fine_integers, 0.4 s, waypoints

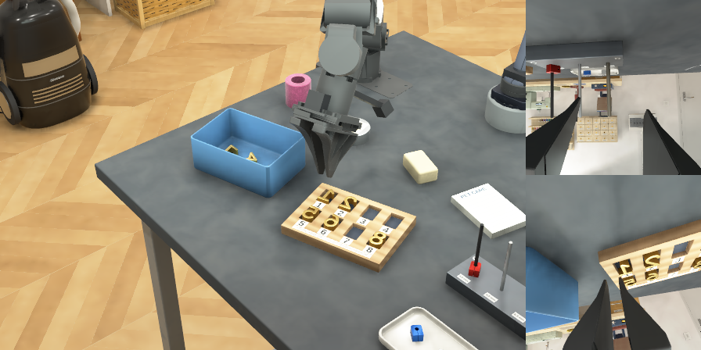R 390 -94 51, 55 12 -83, -12 99 6, 14. L 348 296 94, 87 -13 -48, 26 94 21, 75. Camera 1136 585 797, -54 -59 -60, -72 69 -4
39038,-9388,5120,-1297,25512,1219,1395,34829,29551,9383,4064,20325,540,7500

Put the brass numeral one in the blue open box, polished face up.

39974,-9419,5296,-2095,24961,997,1395,34829,29551,9382,4063,20325,540,7500
